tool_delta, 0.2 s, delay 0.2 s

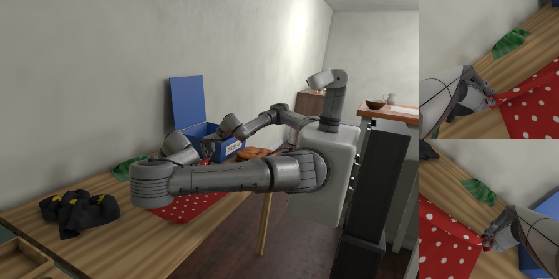R 22 524 1320, -2 100 1, -88 -2 47, 0, tips 17 41 135, 26 52 135, 6 52 136, -11 51 131. L -177 525 1010, -1 100 1, 83 1 -56, 0, tips 17 -43 134, 26 -55 136, 7 -52 135, -11 -51 131. Base. Camera 1426, 2 31 95, 100 -7 0

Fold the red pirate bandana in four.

R501459525499500498501t506543476i492476487m500486492 L502541525501500501500t506457475i492527485m498512493r500499500 B500500500
